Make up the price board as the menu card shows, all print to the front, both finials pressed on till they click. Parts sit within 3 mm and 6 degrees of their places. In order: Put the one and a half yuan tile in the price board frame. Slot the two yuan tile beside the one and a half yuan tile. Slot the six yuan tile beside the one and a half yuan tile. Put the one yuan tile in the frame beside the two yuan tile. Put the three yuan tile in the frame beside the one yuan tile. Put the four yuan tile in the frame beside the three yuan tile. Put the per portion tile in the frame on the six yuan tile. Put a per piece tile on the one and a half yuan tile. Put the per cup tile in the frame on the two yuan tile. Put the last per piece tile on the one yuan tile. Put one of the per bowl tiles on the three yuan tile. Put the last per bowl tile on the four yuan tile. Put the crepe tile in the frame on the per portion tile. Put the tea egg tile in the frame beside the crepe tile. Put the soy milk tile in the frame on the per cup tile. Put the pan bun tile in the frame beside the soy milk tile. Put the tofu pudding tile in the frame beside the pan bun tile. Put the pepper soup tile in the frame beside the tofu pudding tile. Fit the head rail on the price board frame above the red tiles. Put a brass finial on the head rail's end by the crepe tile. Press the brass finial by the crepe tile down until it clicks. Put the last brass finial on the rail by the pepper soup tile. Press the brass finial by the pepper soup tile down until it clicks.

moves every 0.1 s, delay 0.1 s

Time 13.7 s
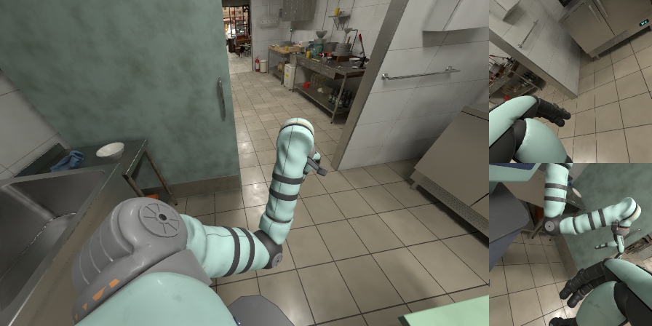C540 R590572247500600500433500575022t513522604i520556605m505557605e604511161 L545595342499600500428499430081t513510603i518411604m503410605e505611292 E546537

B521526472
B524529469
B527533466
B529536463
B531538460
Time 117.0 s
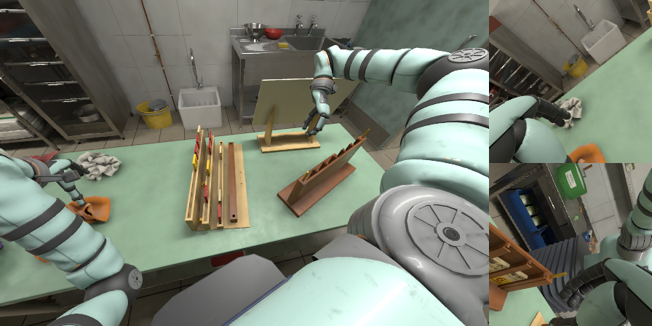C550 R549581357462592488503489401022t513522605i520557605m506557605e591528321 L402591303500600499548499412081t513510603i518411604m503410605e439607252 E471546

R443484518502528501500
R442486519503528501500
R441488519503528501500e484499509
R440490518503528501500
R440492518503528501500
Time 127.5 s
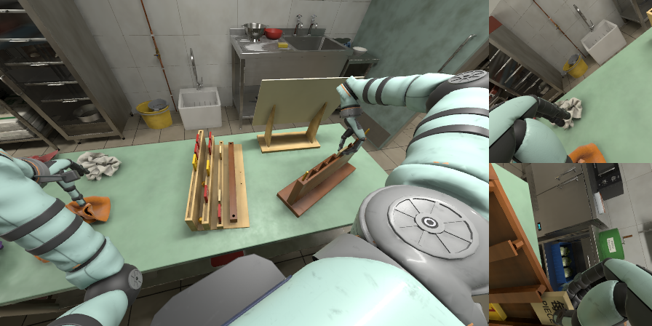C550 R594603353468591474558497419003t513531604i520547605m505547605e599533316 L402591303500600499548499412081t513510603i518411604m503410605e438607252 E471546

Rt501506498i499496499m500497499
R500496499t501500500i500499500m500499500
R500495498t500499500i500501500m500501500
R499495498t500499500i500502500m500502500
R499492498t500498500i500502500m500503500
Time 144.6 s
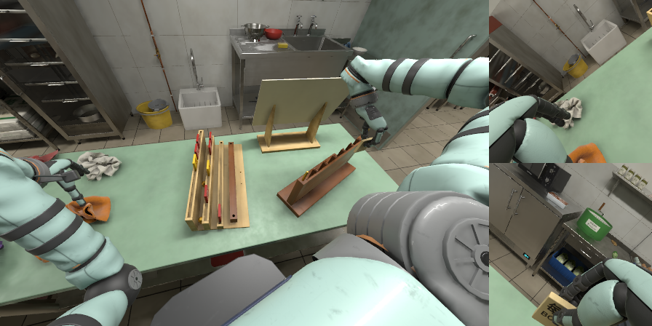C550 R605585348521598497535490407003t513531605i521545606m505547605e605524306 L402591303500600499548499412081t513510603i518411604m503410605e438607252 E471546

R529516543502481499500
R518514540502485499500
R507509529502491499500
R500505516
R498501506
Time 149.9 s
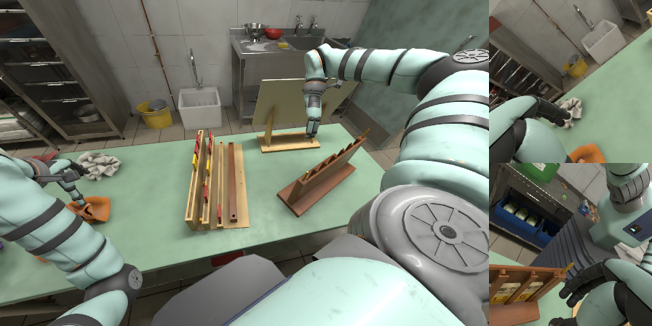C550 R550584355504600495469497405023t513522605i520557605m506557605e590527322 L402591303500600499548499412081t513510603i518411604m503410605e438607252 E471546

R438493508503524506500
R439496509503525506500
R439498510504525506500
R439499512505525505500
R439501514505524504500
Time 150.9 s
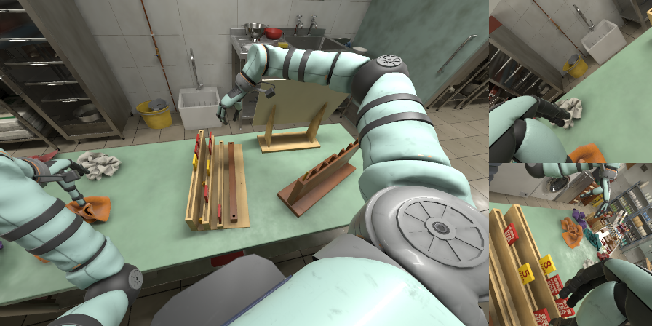C550 R485588372495599512407499464023t513522605i520557605m506557605e563536335 L403591303500600499548499412081t513510603i518411604m503410605e439607252 E471546

R457534528505518501500
R465541529504515501500
R477545528504511501500
R488544525503507501500
R495533517
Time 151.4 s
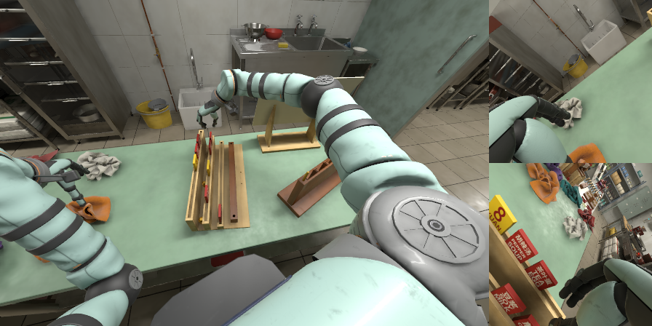C550 R467609388498598519401500490023t513522605i520557605m506557605e541551336 L403591303500600499548499412081t513510603i518411604m503410605e439607252 E471546

R499520509502502501500
R500509503
R500502500
hold
hold
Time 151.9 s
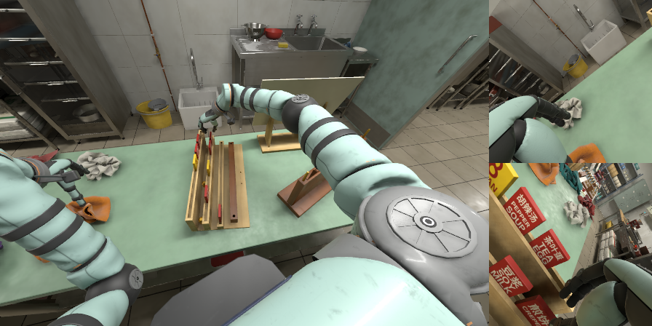C550 R466618392498598520400499492023t513522605i520557605m506557605e537556335 L403591303500600499548499412081t513510603i518411604m503410605e439607252 E471546

hold
hold
R501509497501500499500t500506500i500495500m500495500
R501519496
R501518497t500506500i499494500m500494500
R501511498t500505500i499494500m500494500
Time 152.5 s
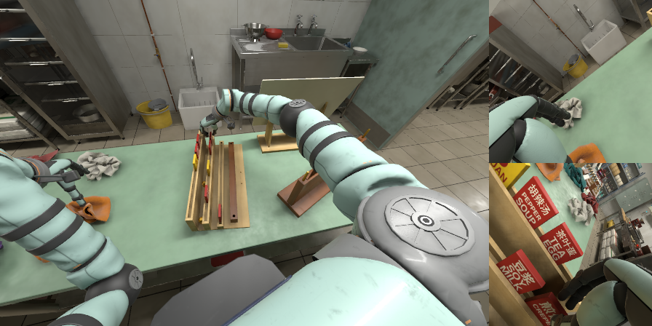C550 R466624392499598521400500492012t513527605i520552606m506552606e536560334 L403591303500600499548499412081t513510603i518411604m503410605e439607252 E471546

Rt500505500i500494500m500494500
R500499497t500505500i500494500m500494500
Rt500501500i500494500m500499500
Rt500505498i499498499m499498498
Rt501510496i499497497m499496497
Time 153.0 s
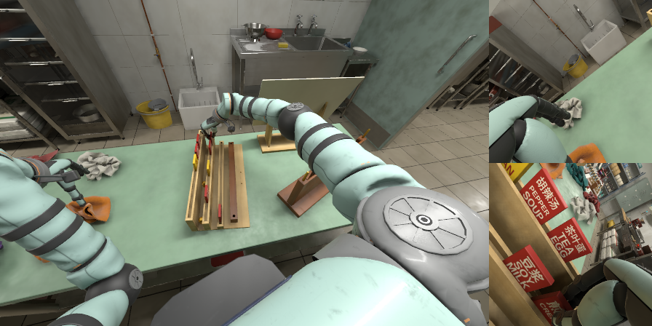C550 R466626392499598521400500492005t513529605i520546607m506547606e536561334 L403591303500600499548499412081t513510603i518411604m503410605e439607252 E471546

Rt502515495i498495497m499494497
hold
R501499498t501512496
Ri499493497
hold
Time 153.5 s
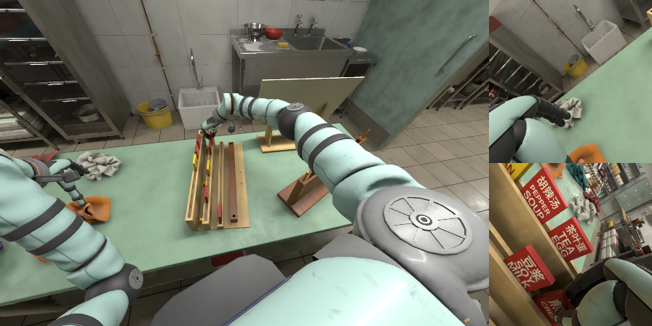C550 R466626392499598521400500492003t513531604i520547605m505547605e536561334 L403591303500600499548499412081t513510603i518411604m503410605e439607252 E471546

hold
R500492498
R501485498
R502474498500499500500
R503463496500498500500
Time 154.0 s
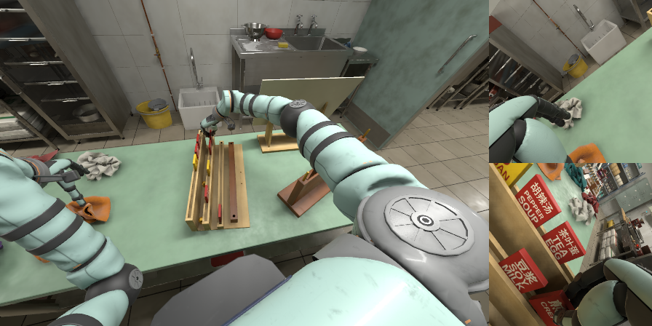C550 R467620392499598521400500492003t513531604i520547605m505547605e538557335 L403591303500600499548499412081t513510603i518411604m503410605e439607252 E471546

R507451493500496500500
R512443490500492500500
R521442484500487500500
R529446479499482500500
R537455474498477500500
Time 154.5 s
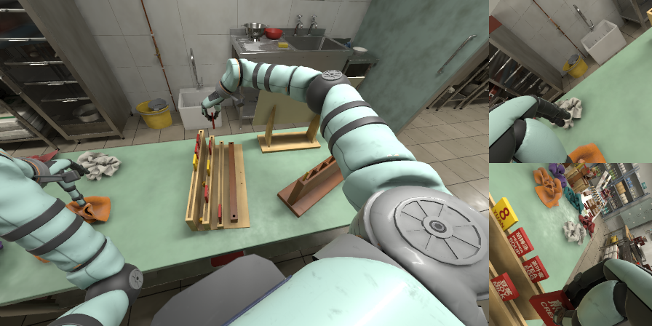C550 R475592386494598521404500473003t513531604i520547605m505547605e553540336 L403591303500600499548499412081t513510603i518411604m503410605e439607252 E471546

R542465471498473501500
R546475469499471501500
R547483468498469500500
R548489467498468499500
R548494466498468499500
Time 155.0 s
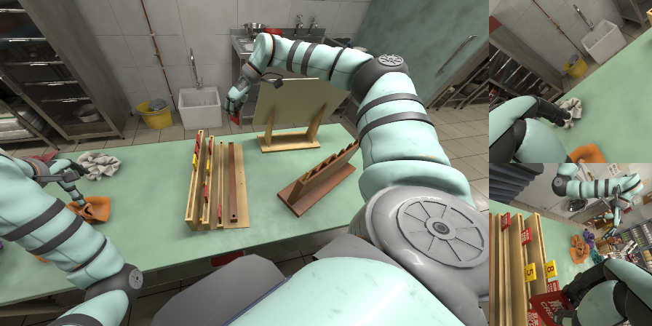C550 R497580371484598515428499431003t513531604i520547605m505547605e569534333 L403591303500600499548499412081t513510603i518411604m503410605e439607252 E471546

R548499466498469500500
R548502467498469500500e522491488
R549505467498468499500
R548507466498468499500
R547510467498469499500
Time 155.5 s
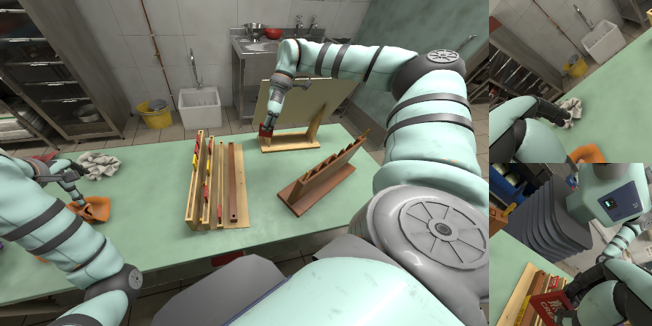C550 R524581353478598503478498402003t513531604i520547605m505547605e585529325 L403591303500600499548499412081t513510603i518411604m503410605e439607252 E471546

R546512467498469498500
R547514467498469498500
R546515468498469499500
R543515470498471499500
R538514473498474498500
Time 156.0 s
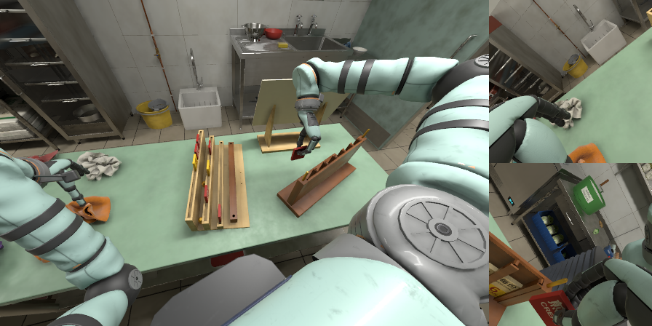C550 R552590334482598488539496408003t513531604i520547605m505547605e599527314 L402591303500600499548499412081t513510603i518411604m503410605e438607252 E471546

R527510479499481498500
R516506487499488499500
R507502493
R502500497
hold
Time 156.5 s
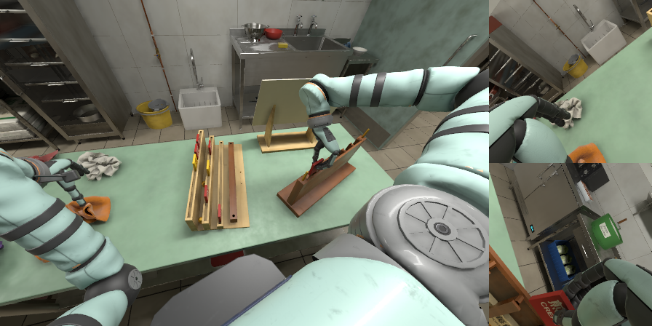C550 R560594328486598484557494418003t513531604i520547605m505547605e603527310 L402591303500600499548499412081t513510603i518411604m503410605e438607252 E471546

hold
R500502498501497503500
R500505497502495506500
R500506498502497505500
R500507498
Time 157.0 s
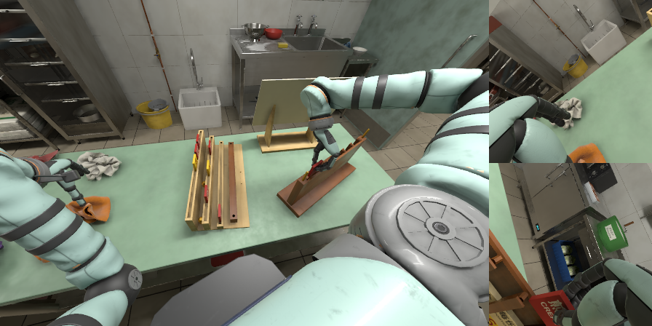C550 R560596328481597485560499420003t513531604i520547605m505547605e604527309 L402591303500600499548499412081t513510603i518411604m503410605e438607252 E471546

R500509498
R500511499
R500511499
R499509499
R499504498
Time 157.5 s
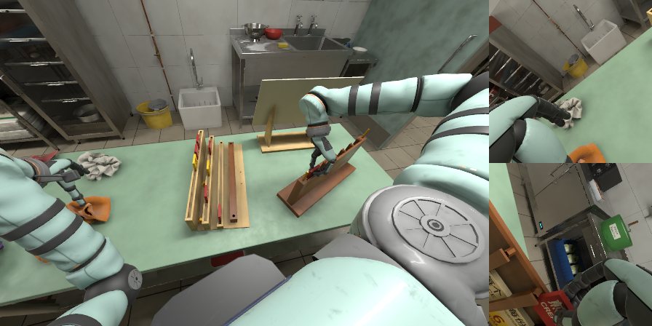C550 R560602328480597485560500420003t512531604i520547605m505547605e603529310 L402591303500600499548499412081t513510603i518411604m503410605e438607252 E471546

R500500498
hold
hold
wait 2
R499498499
hold
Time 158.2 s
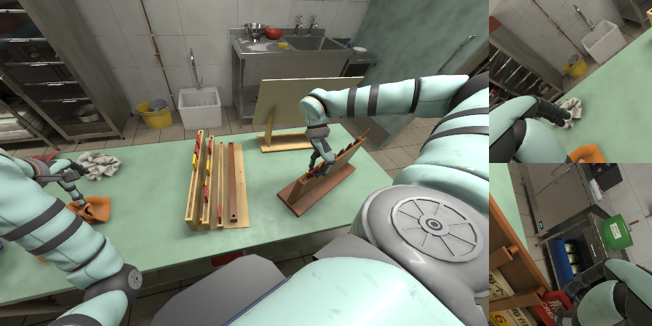C550 R560603328480597485560500420003t512531604i520547605m505547605e603529311 L402591303500600499548499412081t513510603i518411604m503410605e438607252 E471546

R499498499
hold
hold
Rt500509497i499495499m500495498
R500497499t500503499i500498499m500498499
R500496499t500499500i500501500m500501500
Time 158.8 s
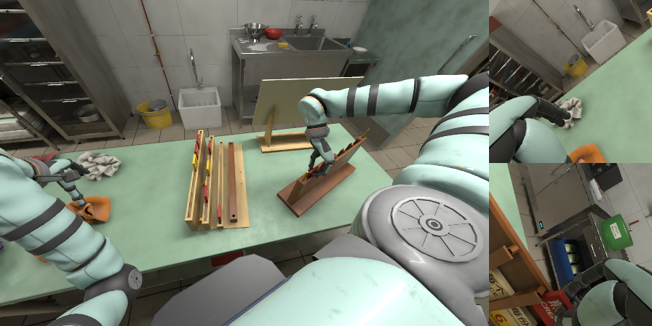C550 R560603328480597485560500420003t512531604i520547605m505547605e603529311 L402591303500600499548499412081t513510603i518411604m503410605e438607252 E471546

R499495499t500499500
R499492498t500499500i500502500m500502500
R499488498t500498500i500502500m500503500
R497480500500502499500t500494500i500506500m500506500
R491472503500506499500t500493500i500507500m500507500
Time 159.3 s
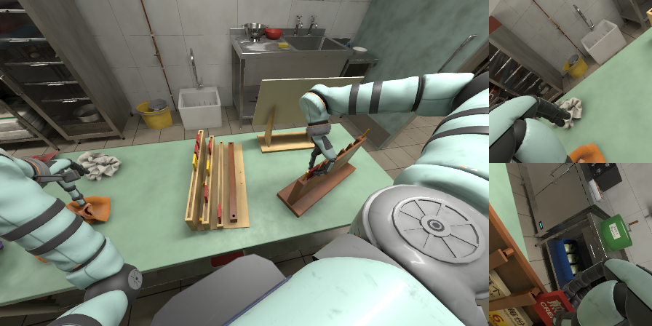C550 R560600328480597485560500420008t512529605i520549605m505550606e603528310 L402591303500600499548499412081t513510603i518411604m503410605e438607252 E471546

R474471510501515499500
R457475517502525498500
R448483521501530497500e474499524
R446489523501531497500
R445493524501532497500
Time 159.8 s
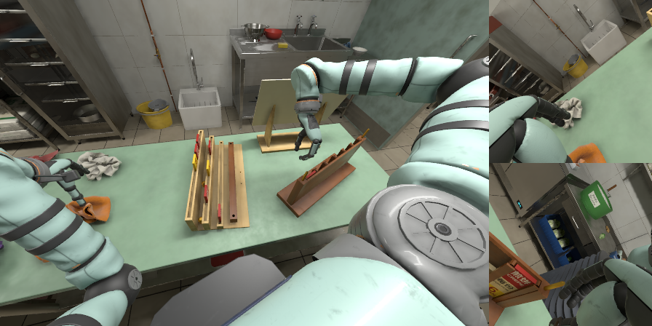C550 R544587336481598493530500405022t512522605i520556605m505556606e596527317 L402591303500600499548499412081t513510603i518411604m503410605e438607252 E471546

R445496523501533497500
R446499522500532497500
R445501522500532498500
R445503523500533498500
R445504524500533498500
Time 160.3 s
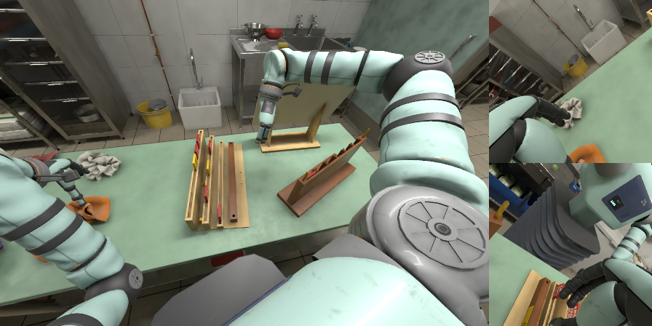C550 R514586350488599503471499404022t512522605i520556605m505556606e580531328 L403591303500600499548499412081t513510603i518411604m503410605e439607252 E471546

R445507524499532498500
R446508524499532498500
R446510524499532498500
R446513523499532499500
R447516523499532499500
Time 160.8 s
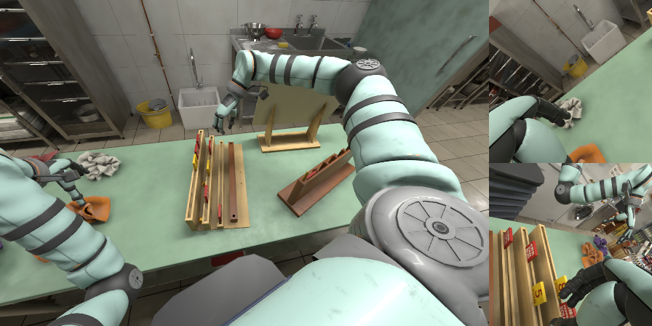C550 R485591364497600504422500437022t512522605i520556605m505556606e560537335 L403591303500600499548499412081t513510603i518411604m503410605e439607252 E471546

R449520523499531500500
R454525521499528500500
R461528517499523500500
R475525510500515501500
R489519504501507501500
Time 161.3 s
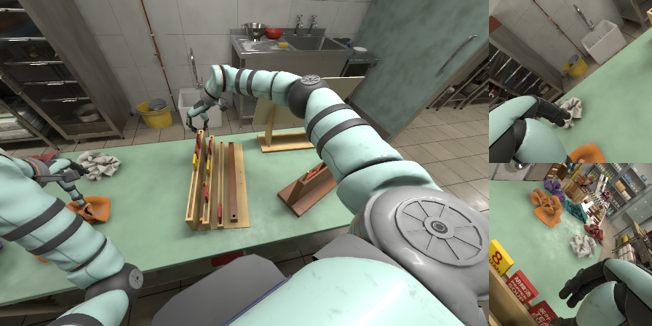C550 R458605376501600499401501488022t512522605i520556605m505556606e534548335 L403591303500600499548499412081t513510603i518411604m503410605e439607252 E471546

R498510501502503501500
hold
hold
hold
hold
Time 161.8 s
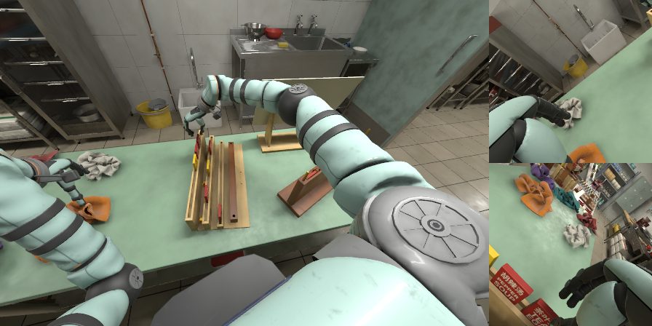C550 R456609377500600500400500492022t512522605i520556605m505556606e534550335 L403591303500600499548499412081t513510603i518411604m503410605e439607252 E471546

hold
hold
R501499498
hold
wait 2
R501508497t500506500i500495500m500494500
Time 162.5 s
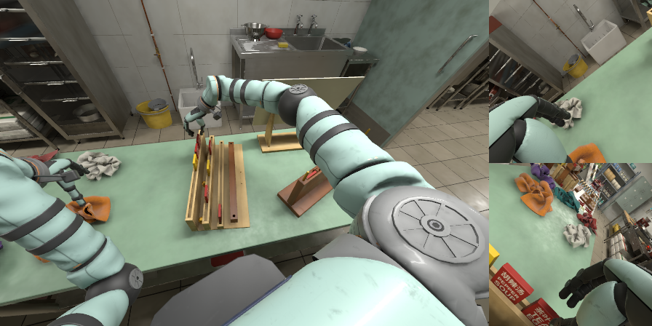C550 R456609377500600500400500492022t512522605i520556605m505556606e534550335 L403591303500600499548499412081t513510603i518411604m503410605e439607252 E471546

R501517497
R501516497t500506500i500494500m500494500
R501510498t500505500i500494500m500494500
R500504498t500505500i500494500m500494500
R500500498t500505500i500494500m500494500
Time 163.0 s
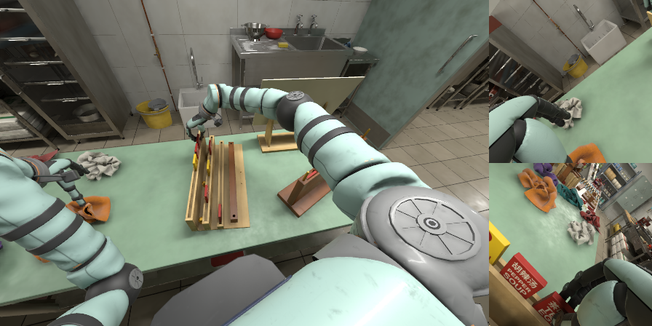C550 R457616376500600500400500492007t512529605i520549606m505548606e533555334 L403591303500600499548499412081t513510603i518411604m503410605e439607252 E471546

Rt500501500i500495500m500499499
Rt501506498i499497499m500497498
R501498499t501512496i498496498m500495497
R500493499t502515494i498495497m500494497
R500486498t502514495
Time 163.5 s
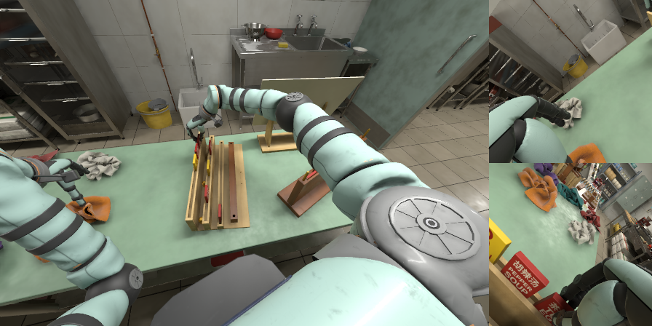C550 R456616376500600500400500492004t512530605i520546606m506546606e533554335 L403591303500600499548499412081t513510603i518411604m503410605e439607252 E471546

R502475497500499500500
R506464496500497500500t501512496m499493497
R516456493499492500500
R527453489499486500500
R539458485499480500500
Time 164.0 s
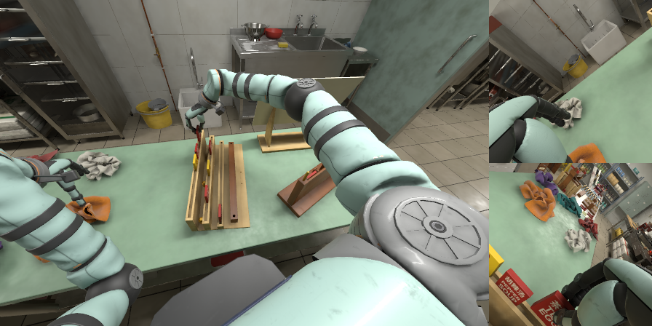C550 R461599375500600500401500483003t513531604i520547606m506547606e542543336 L403591303500600499548499412081t513510603i518411604m503410605e440607252 E471546

R547467483499476500500
R552476481499473500500
R553482480499472500500
R554488480499471500500e528488495
R555492479498471500500
